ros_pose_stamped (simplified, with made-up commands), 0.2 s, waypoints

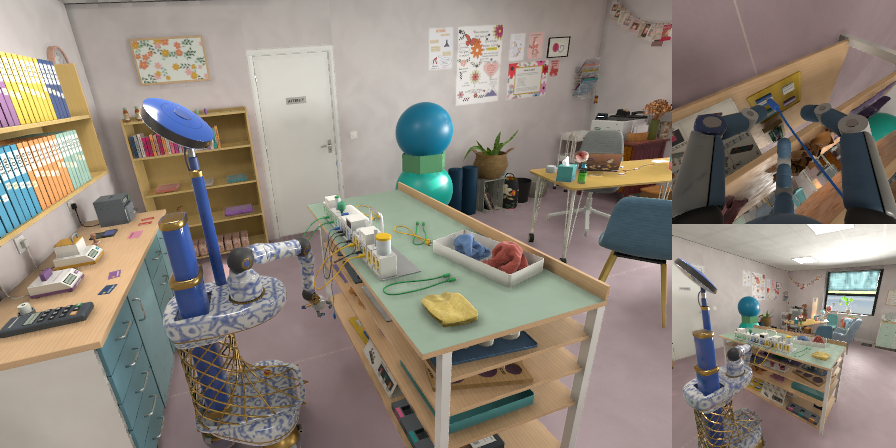R 454 370 414, 38 48 -79, 48 62 62, 44, tips 0 -30 146, 26 15 146, -26 15 146. Base. Camera 182 -1453 1660, 19 91 -36, 97 -24 -8
pose: {position: {x: 0.4538, y: 0.3703, z: 0.4142}, orientation: {x: 0.307, y: 0.894, z: 0.308, w: 0.109}}
gripper: {position: 0.0445}
thumb: {thumb_x: 0.0000, thumb_y: -0.0304, thumb_z: 0.1462}
index: {index_x: 0.0263, index_y: 0.0149, index_z: 0.1464}
middle: {middle_x: -0.0260, middle_y: 0.0152, middle_z: 0.1461}
base: {forward: 0.0000, left: 0.0000, turn_left: 0.000}

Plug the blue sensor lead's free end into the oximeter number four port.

pose: {position: {x: 0.4538, y: 0.3706, z: 0.4138}, orientation: {x: 0.307, y: 0.894, z: 0.308, w: 0.109}}
gripper: {position: 0.0440}
thumb: {thumb_x: 0.0000, thumb_y: -0.0297, thumb_z: 0.1461}
index: {index_x: 0.0261, index_y: 0.0146, index_z: 0.1464}
middle: {middle_x: -0.0261, middle_y: 0.0152, middle_z: 0.1461}
base: {forward: 0.0123, left: -0.0303, turn_left: -0.001}
